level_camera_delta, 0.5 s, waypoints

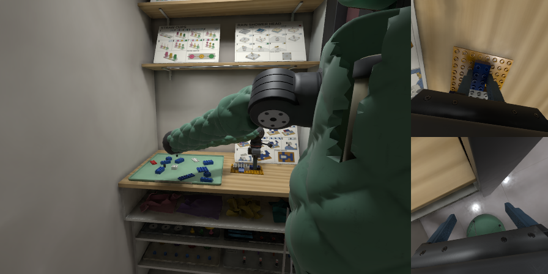R 586 447 780, 11 94 32, 95 0 -32, 110. L 299 446 1163, 0 100 0, -16 0 -99, 30. Base. Camera 472, 0 22 98, 100 0 0

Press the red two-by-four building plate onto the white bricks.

R500500500 L500501500500500500544 B500500500
